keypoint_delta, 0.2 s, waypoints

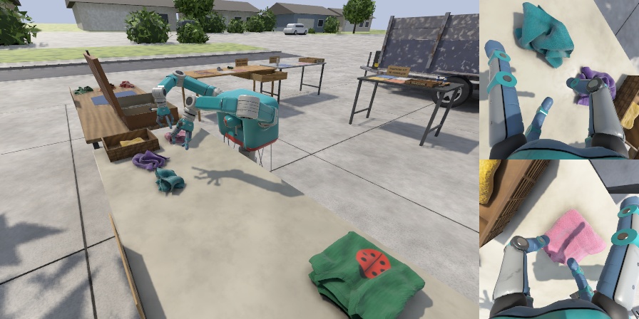R -491 531 1434, 4 100 2, 82 -5 57, 43, tips 0 -28 123, 96 0 108, 0 28 123, -92 0 112. L -306 479 1030, -40 87 -29, -71 -49 -50, 34, tips 0 24 123, 92 0 112, 0 -23 123, -92 0 112. Base. Camera 640, 0 49 87, 100 1 0

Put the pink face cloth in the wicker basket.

R526504515492500494499502499t500499500i499500500m500501500r496500496 L500500500t500500500i504500496m500500500r496500496 B500500500
